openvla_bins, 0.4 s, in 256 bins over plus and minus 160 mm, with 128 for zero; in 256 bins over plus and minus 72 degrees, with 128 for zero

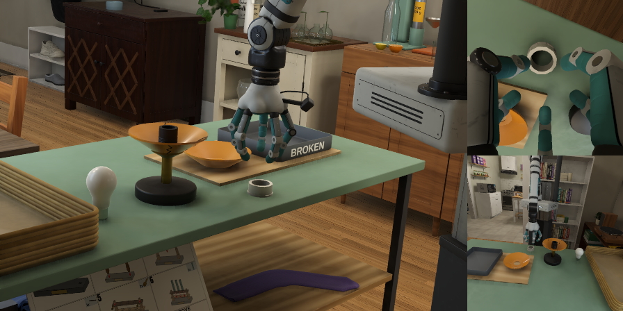R 55 -10 1673, -7 96 29, -98 -1 -21, 67, tips 0 -41 146, 40 -13 147, 25 34 147, -24 33 147, -40 -13 146. Camera 554, 7 -96 -28

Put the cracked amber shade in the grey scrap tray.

85 73 99 123 192 147 108 128 128 128 128 128 128 128 128 128 128 128 128 128 128 128
